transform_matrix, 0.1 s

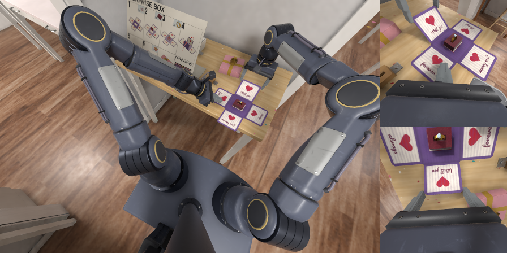R 595 -41 56, 0 0 -100, 13 99 0, 97. L 458 71 17, 35 -68 -64, -89 -46 0, 0. Base. Camera 28 26 592, 38 18 -91, 42 -91 0
right matrix: -0.991 0.133 0.001 0.595 0.133 0.991 -0.002 -0.041 -0.002 -0.001 -1.000 0.056; gripper: 0.097
left matrix: 0.296 -0.887 0.354 0.458 -0.566 -0.461 -0.684 0.071 0.770 0.002 -0.638 0.017; gripper: 0.000
base: 0.000 0.000 0.000

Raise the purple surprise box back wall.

right matrix: -0.991 0.132 0.000 0.583 0.132 0.991 -0.001 -0.040 0.000 -0.001 -1.000 0.069; gripper: 0.094
left matrix: 0.298 -0.887 0.352 0.458 -0.568 -0.461 -0.682 0.071 0.767 0.003 -0.641 0.015
